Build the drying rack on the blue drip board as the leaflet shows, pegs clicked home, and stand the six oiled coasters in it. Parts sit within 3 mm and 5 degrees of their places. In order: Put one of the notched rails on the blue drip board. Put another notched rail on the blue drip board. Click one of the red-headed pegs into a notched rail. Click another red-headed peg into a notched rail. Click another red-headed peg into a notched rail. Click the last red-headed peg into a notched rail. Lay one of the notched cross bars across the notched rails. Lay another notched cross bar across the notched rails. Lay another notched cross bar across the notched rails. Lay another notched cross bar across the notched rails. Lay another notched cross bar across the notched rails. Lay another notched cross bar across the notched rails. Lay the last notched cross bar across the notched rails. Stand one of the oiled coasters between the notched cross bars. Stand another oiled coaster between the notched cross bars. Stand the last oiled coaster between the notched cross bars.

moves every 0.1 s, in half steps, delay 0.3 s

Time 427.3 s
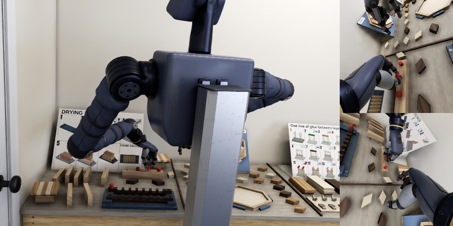C513 R535623591500600500408500538047t515504625i515589625m506544574r490540566l478539560e628538586 L489639588500600500418500443002t515465624i516439625m507457571r490459563l479461557e433593505

L538458416500524500500
L548472394498526500500m500500497r499499497l500500498e490510460
L554484386498526500500
L554492384500526500500m500500497l500499499
L554502384498526500500
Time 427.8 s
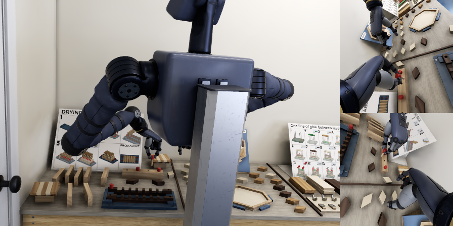C513 R535623591500600500408500538047t515504625i515589625m506544574r490540566l478539560e628538586 L494624576500600501411500454002t515464624i515439625m507456567r491460559l479461553e428590503

L554512386498526498500m500499498r500499499l500499499
L550524392498526500500
L544532402498526500500
L530538434500520500500t502487496r500499499l500499499
L516540468500510500500
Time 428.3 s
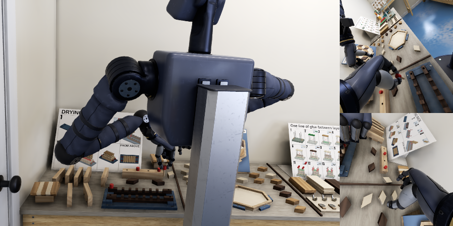C513 R535623591500600500408500538047t515504625i515589625m506544574r490540566l478539560e628538586 L509623544500600500403500477002t515464624i515439625m507456563r490459557l479460552e428594490

L506528490498504500500
L500512498
L500502500500502498500
hold
L500500500
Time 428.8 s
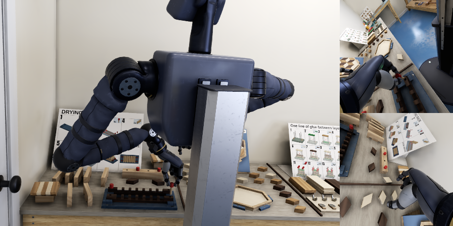C513 R535623591500600500408500538047t515504625i515589625m506544574r490540566l478539560e628538586 L516632529499600500400499492002t515465624i516439625m507455563r490457556l478459551e430597483

hold
hold
L498500500
L498504500
L496508500500498498500
L496510500
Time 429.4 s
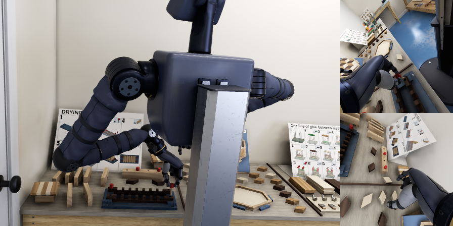C513 R535623591500600500408500538047t515504625i515589625m506544574r490540566l478539560e628538586 L516633529500600500400500493002t515465624i516439625m507455563r490457556l478459551e430596483

L498512500500500498500
L500512500
L500510500
hold
hold
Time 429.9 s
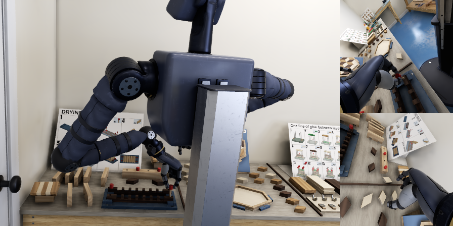C513 R535623591500600500408500538047t515504625i515589625m506544574r490540566l478539560e628538586 L516635529502600500400501492002t515465624i516439625m507455563r490457556l478459551e429596482

L500512500
L500524500t503476490i505524490m500500501r500500501l500500501
L500528500t505463480i508536480
L500532500t506459476i509540475
L498530500m499500500r500500499
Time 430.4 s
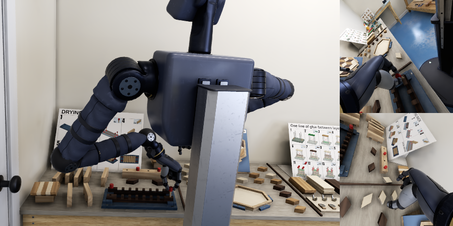C513 R535623591500600500408500538047t515504625i515589625m506544574r490540566l478539560e628538586 L516637529502600500400502492002t515465624i516439625m507455563r490457556l478459551e429596481

L498532498
Lr500499499l501500499
Lm500499499
L500514500
hold
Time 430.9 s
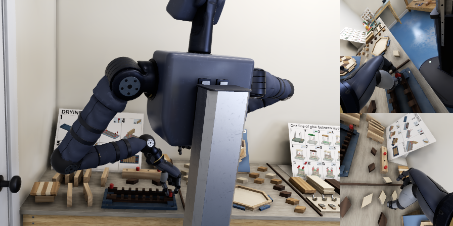C513 R535623591501600500408500538047t515504625i515589625m506544574r490540566l478539560e628538586 L516643529502600500400502492000t516463623i516439625m506455564r490458556l478459551e430597480

L500512500t504469484i507532484
L500508500t501489496i502512496
L500502500t500501500i500499500
L500500500t500502500i500498500
L500494500t500502500i500497500
L496476504500496500500t500503500i500496500
L490456512500488500500t500509500i500493500m500499503r500502503l500501501
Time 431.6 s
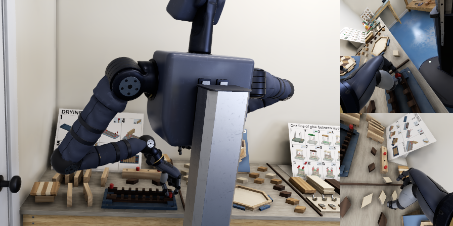C513 R535623591500600500408500538047t515504625i515589625m506544574r490540566l478539560e628538586 L516643529502600500400502492003t515464624i516439625m506455563r490457556l478459551e430597480

L472448540500474500500m500502507r500501503l500502505e492494500
L452450572500460500500i500499500m500503508r500502507l500501504
L438460590500452500500m500502507r500501504l501501506
L432472600500452502500m500500502
L430484604498452502500t500500501m500500502r500500502l501501504
